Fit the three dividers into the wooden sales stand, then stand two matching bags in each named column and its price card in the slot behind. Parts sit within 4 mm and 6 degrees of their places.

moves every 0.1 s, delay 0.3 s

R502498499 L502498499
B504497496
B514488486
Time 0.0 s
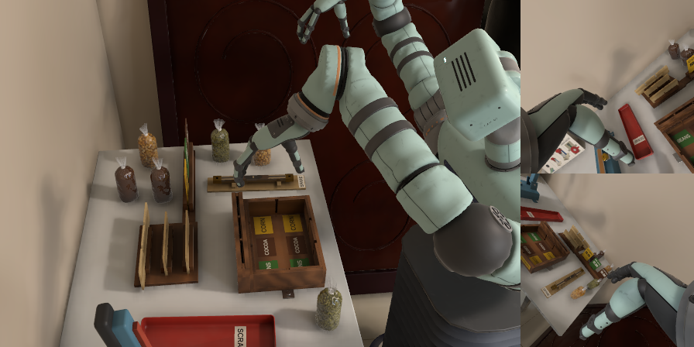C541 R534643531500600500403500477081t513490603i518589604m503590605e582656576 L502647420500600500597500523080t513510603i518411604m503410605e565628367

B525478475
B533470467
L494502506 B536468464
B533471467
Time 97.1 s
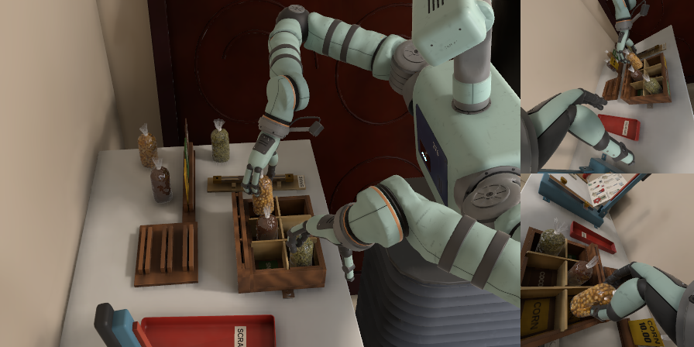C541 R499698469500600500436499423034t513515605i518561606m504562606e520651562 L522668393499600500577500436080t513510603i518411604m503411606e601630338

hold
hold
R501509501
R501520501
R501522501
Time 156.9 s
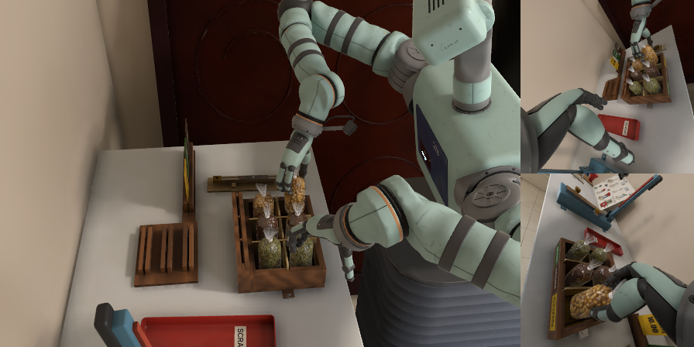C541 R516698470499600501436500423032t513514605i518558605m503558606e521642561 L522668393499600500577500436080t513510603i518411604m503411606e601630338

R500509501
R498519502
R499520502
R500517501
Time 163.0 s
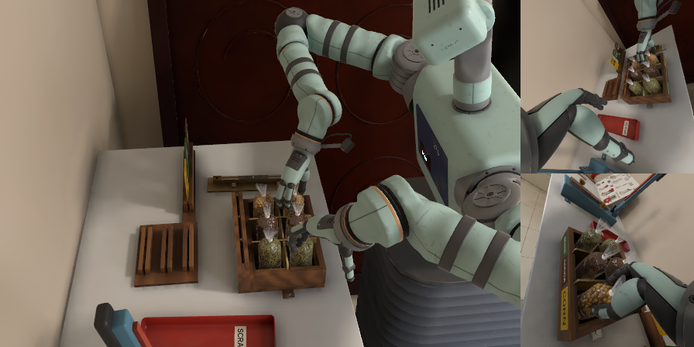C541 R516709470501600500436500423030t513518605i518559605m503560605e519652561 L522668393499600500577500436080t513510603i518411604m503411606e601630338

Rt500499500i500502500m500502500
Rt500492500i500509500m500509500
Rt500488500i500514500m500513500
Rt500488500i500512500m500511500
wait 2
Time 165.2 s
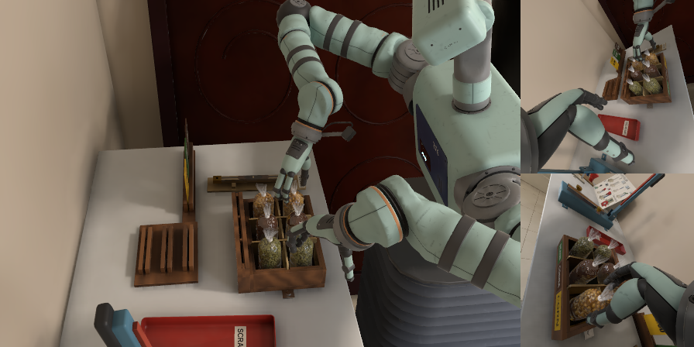C541 R516697471500600500436500423046t512509605i518567606m503566605e522641563 L522668393499600500577500436080t513510603i518411604m503411606e601630338

R462489525499514501500t500503500i500499500m500499500
R458494528499517501500t500503499i500498500m500499500
R457497528500519501500i500502500m500501500
R458500527500519502500
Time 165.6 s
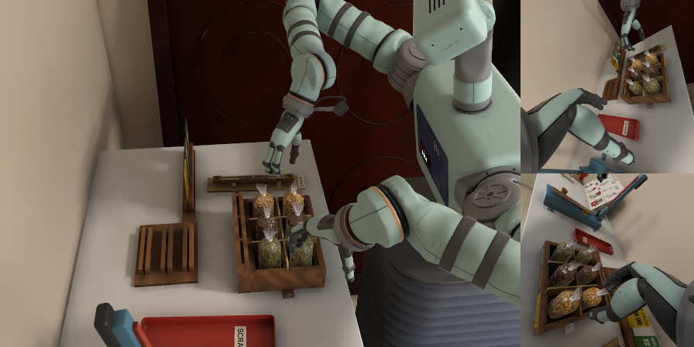C541 R506687477500600499428499430037t513513605i518562605m503563605e528637569 L523668393499600500577501436080t513510603i518411604m503411606e601630338

R458502527500519502500
R458503528500519502500
R458504528500519502500
R457505527500519502500
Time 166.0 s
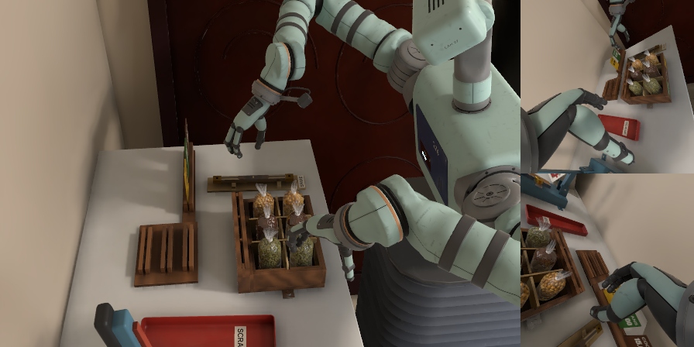C541 R487686489498600499412498453036t513515604i518563605m503564605e530639572 L522668393499600500577501436080t513510603i518411604m503411606e601630338

R458506526500518502500e493503493
R462507524500514502500
R467508521500509502500
R479511515
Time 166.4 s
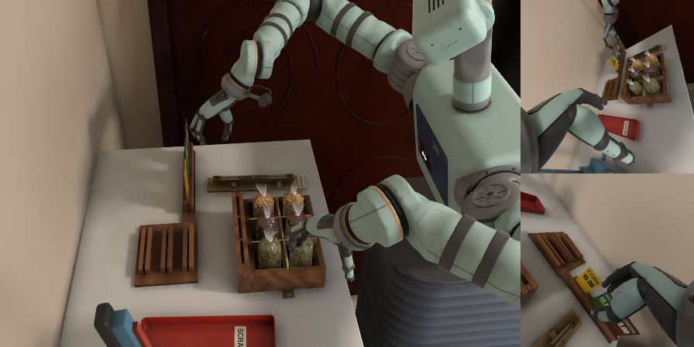C541 R468689501497600499402497480036t513515604i518564605m503564605e528640571 L522668393499600500577500436080t513510603i518411604m503411606e601630338

R490510507500502501500
R497506502
hold
hold
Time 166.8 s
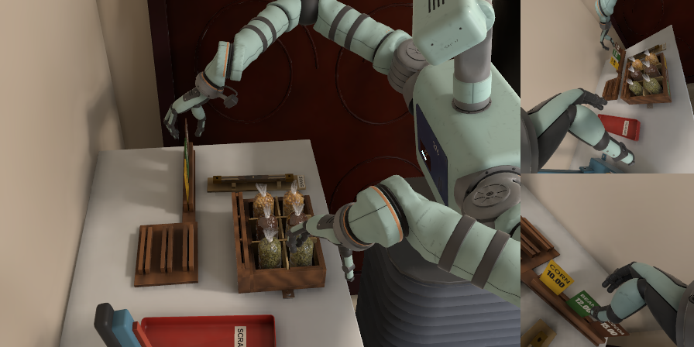C541 R455693509495600499400495491036t513515604i518564605m503564605e527643570 L522668393499600500577500436080t513510603i518411604m503411606e601630338

hold
hold
R501509500501499500500t500505500i500495500m500496500
R500520499
R500525500i500495500m500496500
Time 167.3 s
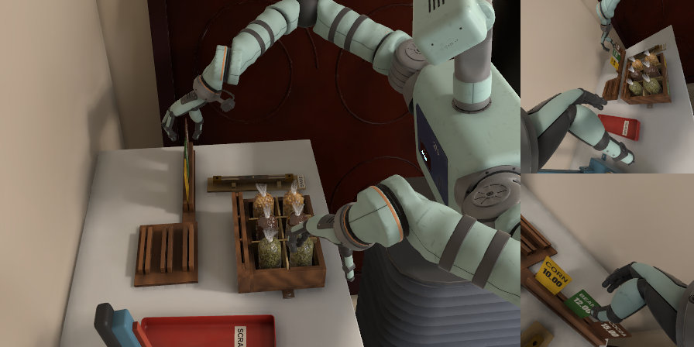C541 R455694509495600499400495492036t513515604i518564605m503564605e527644570 L523668393499600500577500436080t513510603i518411604m503411606e601630338

R501525500t500503500i500495500m500496500
R501519500t500503500i500495500m500496500
R501511501t500503500i500495500m500496500
Rt500503500i500495500m500496500
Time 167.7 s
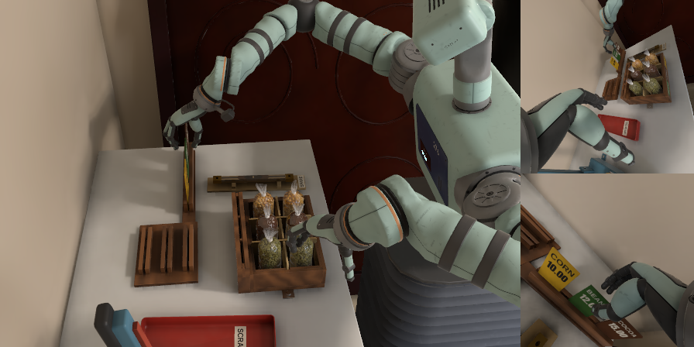C541 R454703509495600500401495491027t513519604i518558605m503560605e525649570 L522668393500600500577500436080t513510603i518411604m503411606e601630338

R502500500t500503500i500495500m500496500
Rt500503500i500495500m500496500
Rt500504500i500495500m500496500
Rt500504500i500495500m500496500
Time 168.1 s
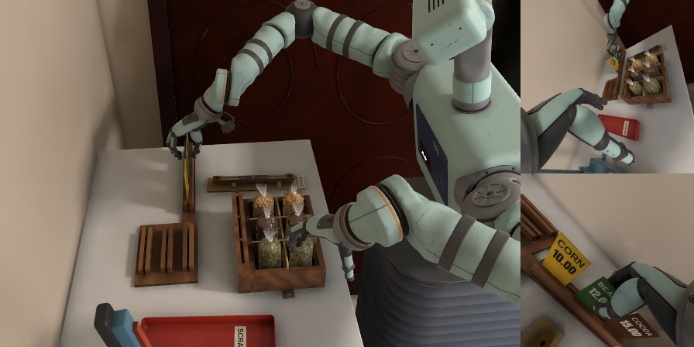C541 R454708509495600500401495491018t513522604i518552605m503555605e525651570 L522668393499600500577500436080t513510603i518411604m503411606e601630338

Rt500504500i500494500m500495500
Rt500504500i500495500m500495500
Rt500504500m500495500
Rt500504500m500495500
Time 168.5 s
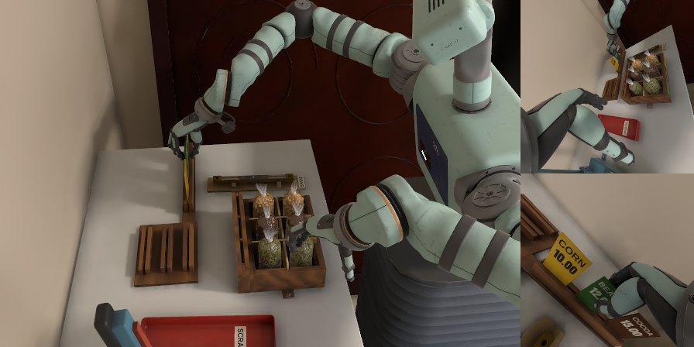C541 R454708509495600500401495491009t513527604i518546606m503550605e525651570 L522668393499600500577500436080t513510603i518411604m503411606e601630338

R501497500t500504500m500496500
R501489500t500501500i500496499m500500499
R501479501t500505498i499493498m500499499
R501475501t501510496i499491496m500498498
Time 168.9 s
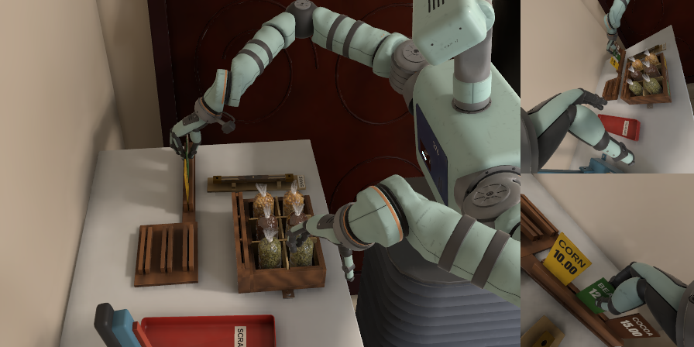C541 R454708509495600500401495491001t513530605i518544606m503544605e525651570 L522668393499600500577500436080t513510603i518411604m503411606e601630338

R501472500t501511496
R502465499t501512496m500497499
R503457497i499495498
R505451492e501476493
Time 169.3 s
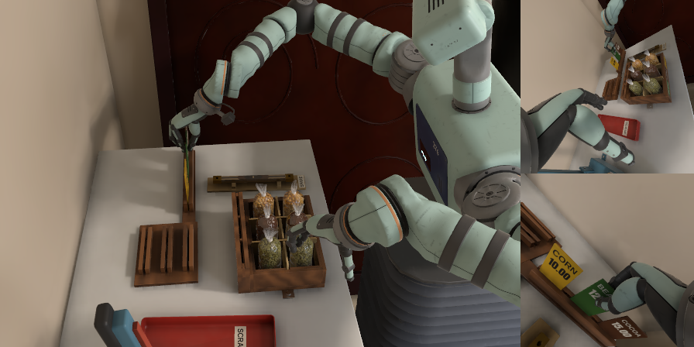C541 R454700509495600500401495491000t513530604i518540605m503543604e526646570 L523668393499600500577500436080t513510603i518411604m503411606e601630338

R507449487
R512453477502500501500
R517462467503500501500
R520478459503500500500
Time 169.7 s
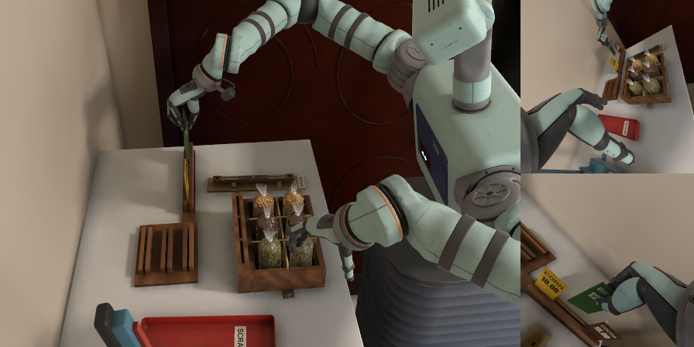C541 R456681506495600500401495491000t512530604i517540605m503543605e527636568 L522668393499600500577500436080t513510603i518411604m503411606e601630338

R523493453503500500500
R523504451503500500500
R523510452503500500500
R524512453503499501500
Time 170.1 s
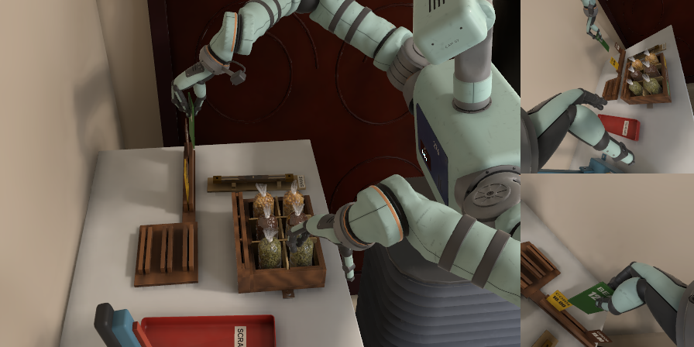C541 R463668490494600504401494491000t512530604i517540605m503543605e523628556 L523668393499600500577500436080t513510603i518411604m503411606e601630338

R524513453503499501500
R524512453503500500500
R524512452503500500500
R524513453503500500500
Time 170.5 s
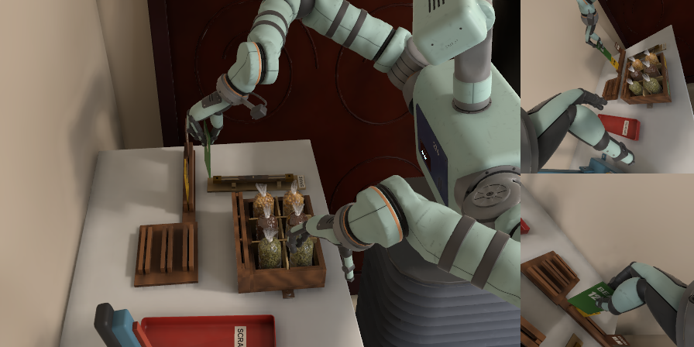C541 R473673469493599509401494490000t512530604i517540605m503543605e517625537 L522668393500600500577500436080t513510603i518411604m503411606e601630338

R523514454502500500500t503513496i500496498m501497498
R522515457501500501500
R519516463
R513515476500499500500
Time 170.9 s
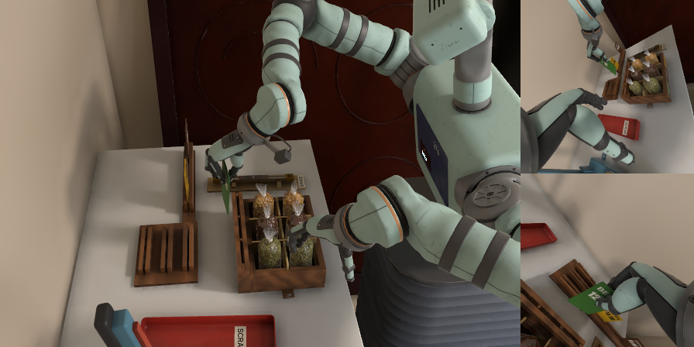C541 R483679447493599515401495490000t512530604i517540605m503543605e517624514 L522668392500600500577500436080t513510603i518411604m503411606e601630338

R507512490
R503506498
R501501501
hold
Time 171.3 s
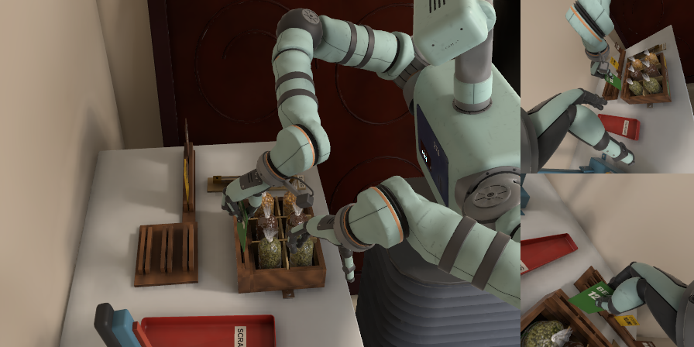C541 R490687433493598516401495490000t513530604i518540605m504543604e518628502 L523668392499600500577501436080t513510603i518411604m503411606e601630338

hold
hold
R497499501500510499500
R495501501500518497500
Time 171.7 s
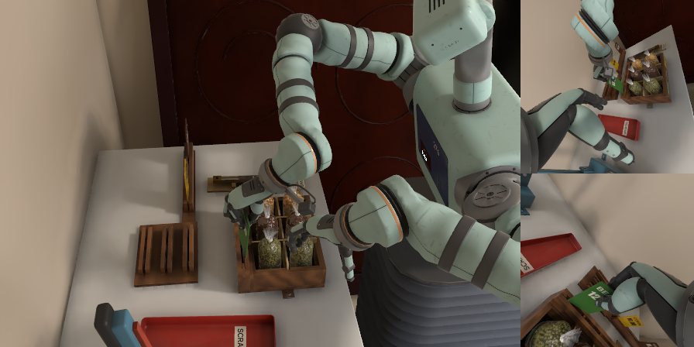C541 R490688432493599516401495490000t513530604i518540605m504543604e518628501 L523668393499600500577501436080t513510603i518411604m503411606e601630338

R497503500500513497500
R500504501
R501503502
R501502501500500501500
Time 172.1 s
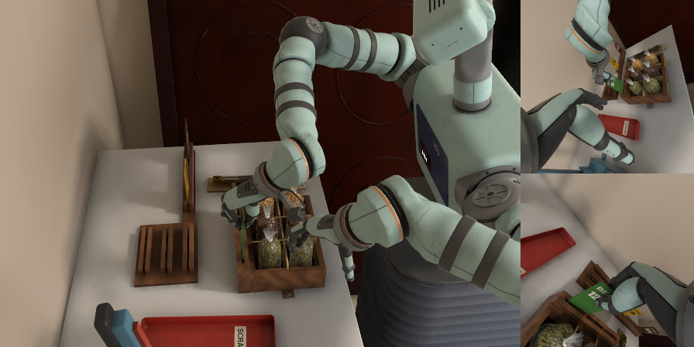C541 R488689432499599517400498507000t513530604i518540605m504543604e520628496 L523668392499600500577501436080t513510603i518411604m503411606e601630338

R501501499
R501501498t504513496m500496498
R501502501498500500500
R501503504496500499500
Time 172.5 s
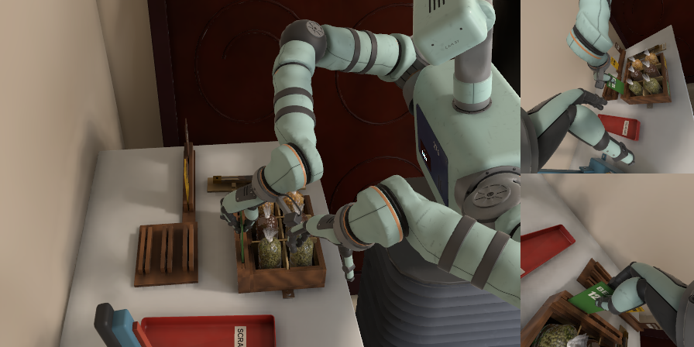C541 R488691432499599517400497508000t513530604i518540605m504543604e520629496 L523668393499600500577500436080t513510603i518411604m503411606e601630338

R501505508492500499500
R500506511489500499500
R500508510491500499500
R501508506495500500500
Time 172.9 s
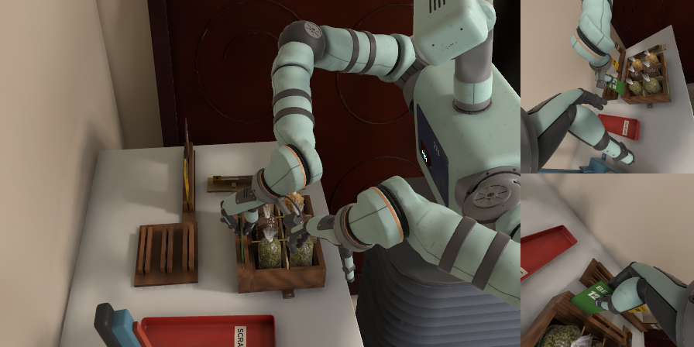C541 R488693433500599510400499508000t513530605i518540605m504543604e518630499 L523668392499600500577501436080t513510603i518411604m503411606e601630338

R501506502
R500504500
R501502501
hold
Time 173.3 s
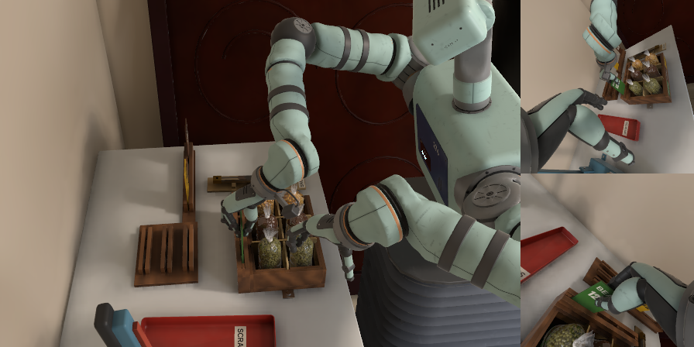C541 R488697435500600501400500508000t513530605i518540605m504543604e516632505 L522668393499600500577501436080t513510603i518411604m503411606e601630338

hold
hold
hold
Rt502507498i500498499m500498499
Rt501500500i500501500m500499500
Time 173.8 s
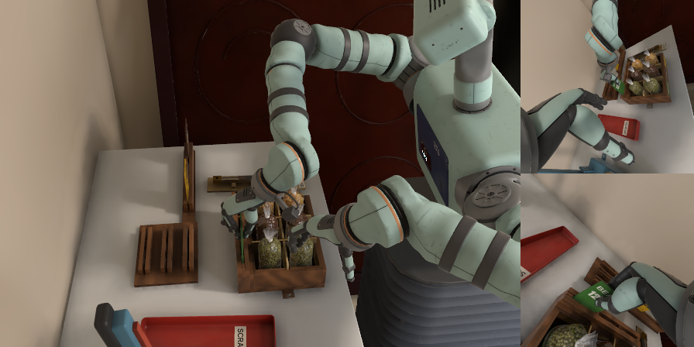C541 R488698435500600501400500508000t513530605i518540605m504543604e516633505 L523668393499600500577501436080t513510603i518411604m503411606e601630338

Rt500499500m500501500
Rt500499500i500502501m500502500
Rt500499500i500503501m500503500
Rt500498499i500505501m500504500
Rt500492499i500515500m500509500
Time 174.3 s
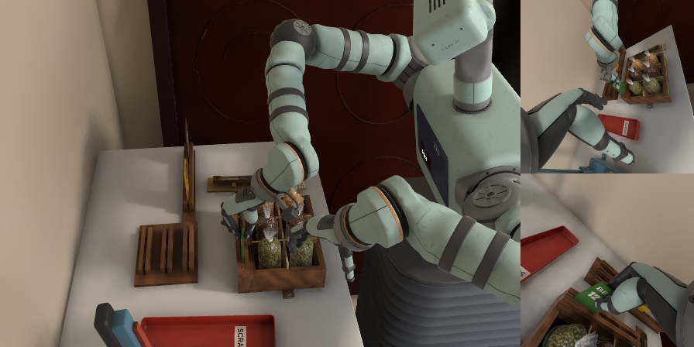C541 R488698435500600501400500508002t513527605i518540605m504544604e516633505 L522668393499600500577501436080t513510603i518411604m503411606e601630338

Rt500494500i500515501m500508501
Rt500497500i500513500m500506501
Rt500502500i500504499
hold
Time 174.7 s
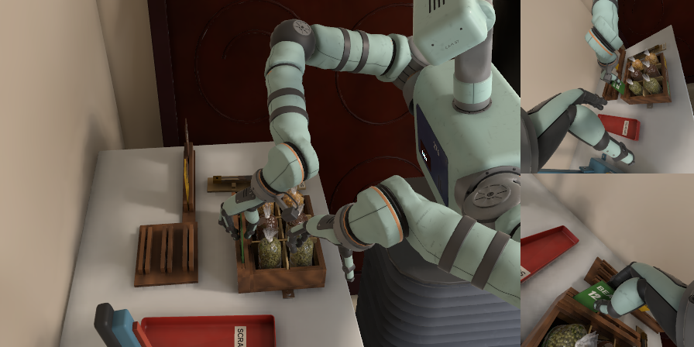C541 R488698435500600501400500508017t513522604i518551606m504552605e516633505 L523668393499600500577501436080t513510603i518411604m503411606e601630338

Rm500501500
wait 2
R501486501t500494500i500506500m500506500
R501474501t500491500i500509500m500509500
R500467503
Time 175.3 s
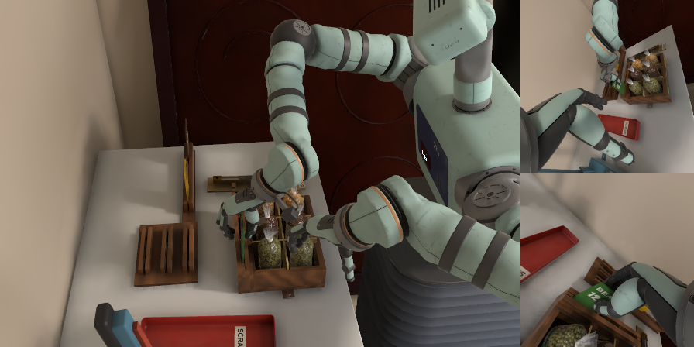C541 R488698435500600501400500508018t513524604i518555605m504554605e516633505 L523668393499600500577501436080t513510603i518411604m503411606e601630338

R499467507
R494473520
R489482532500499500500
R485490542500498500500
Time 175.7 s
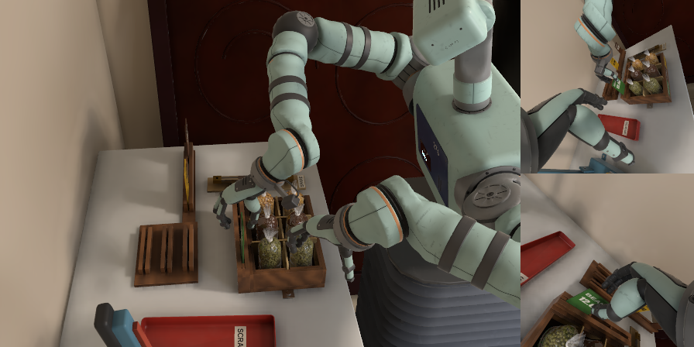C541 R488687436500600501400500508034t513516604i518563605m504563605e518626508 L523668393499600500577501436080t513510603i518411604m503411606e601630338

R483495547500498501500
R483499549500498501500
R483501549500497501500
R483503549500497501500
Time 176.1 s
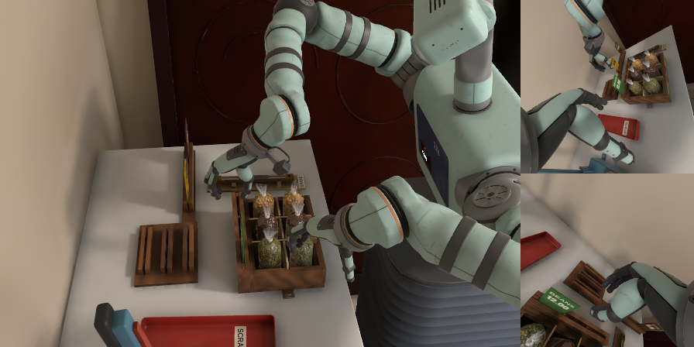C541 R482681450500600501400500506036t513515604i518564605m504563605e516624525 L522668393499600500577501436080t513510603i518411604m503411606e601630338

R483503548500498501500
R483504548500498501500
R483505548500497501500
R483506549500497501500
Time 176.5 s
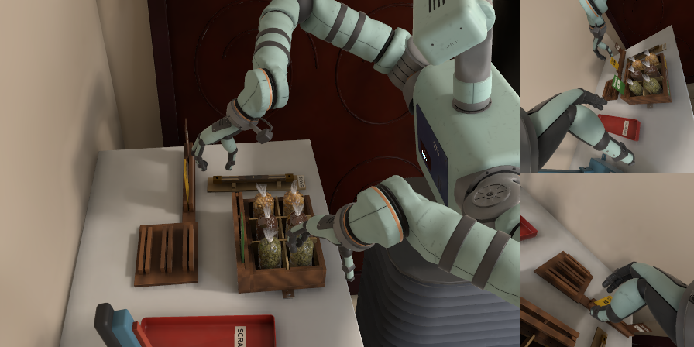C541 R474682472498600500400498501036t513515604i518564605m504563605e518629546 L523668393499600500577501436080t513510603i518411604m503411606e602630338

R483506549500497501500
R483506548500498501500
R483506547500498501500
R483507547500498501500
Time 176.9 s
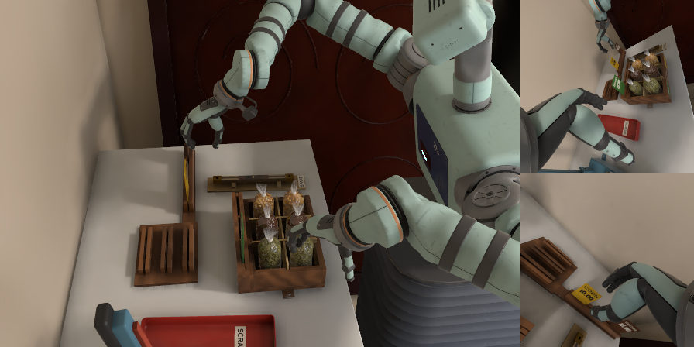C541 R466685493497600500400497497036t513515604i518564605m504563605e525635564 L522668393499600500577501436080t513510603i518411604m503411606e602630338

R483508547500498501500
R485509544500498501500
R487510538
R491510525
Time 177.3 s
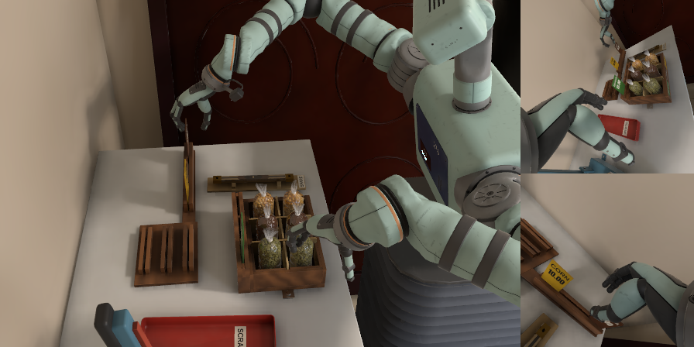C541 R458689514495600500400495493036t513515604i518564605m504563605e532640575 L522668393499600500577501436080t513510603i518411604m503411606e601630338

R496509512500500500500
R499505505
hold
hold
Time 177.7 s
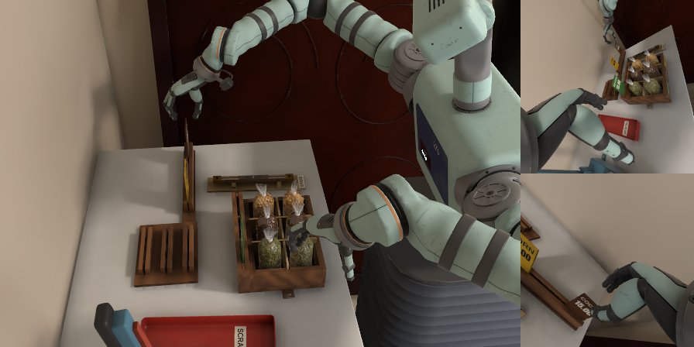C541 R453694528495600499400495492036t513515604i518564605m504563605e535643579 L522668393499600500577500436080t513510603i518411604m503411606e601630338

hold
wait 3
R502498499
hold
hold
